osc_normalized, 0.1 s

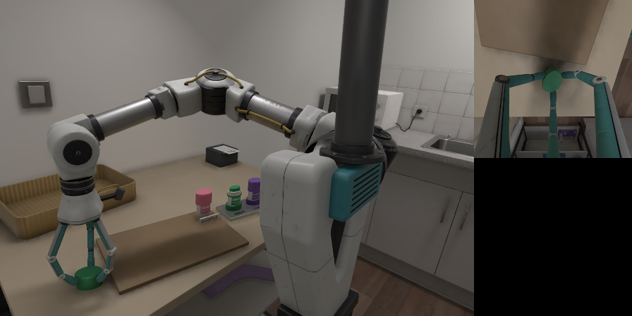R 435 226 29, 0 0 -100, -85 52 0, 40, tips 0 -26 198, 23 14 199, -24 14 199. Camera -140 418 497, 62 -71 -32, -74 -67 6

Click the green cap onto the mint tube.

[-0.001, -0.002, 0.019, 0.000, 0.001, 0.007, 0.72, 0.000, 0.000, 0.000, 0.000, 0.000, 0.000, 0.000, 0.000, 0.000]
